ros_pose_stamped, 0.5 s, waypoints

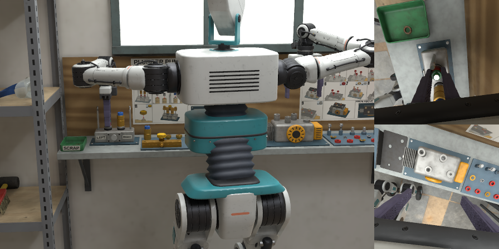R 311 -402 221, 0 0 -100, 0 -100 0, 128. L 540 392 87, 0 0 -100, 99 -13 0, 23. Base. Camera -1679 457 631, 95 -18 -25, -19 -98 -1
right_pose: {position: {x: 0.3111, y: -0.4016, z: 0.2210}, orientation: {x: 1.000, y: 0.000, z: 0.000, w: 0.000}}
right_gripper: {position: 0.1280}
left_pose: {position: {x: 0.5395, y: 0.3922, z: 0.0865}, orientation: {x: -0.752, y: -0.659, z: 0.000, w: 0.001}}
left_gripper: {position: 0.0234}
base: {forward: 0.0000, left: 0.0000, turn_left: 0.000}

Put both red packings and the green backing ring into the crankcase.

right_pose: {position: {x: 0.3113, y: -0.4015, z: 0.2210}, orientation: {x: 1.000, y: 0.000, z: 0.000, w: 0.000}}
left_pose: {position: {x: 0.5396, y: 0.3922, z: 0.0856}, orientation: {x: -0.752, y: -0.659, z: 0.000, w: 0.001}}
left_gripper: {position: 0.0334}
base: {forward: -0.0001, left: 0.0000, turn_left: 0.000}
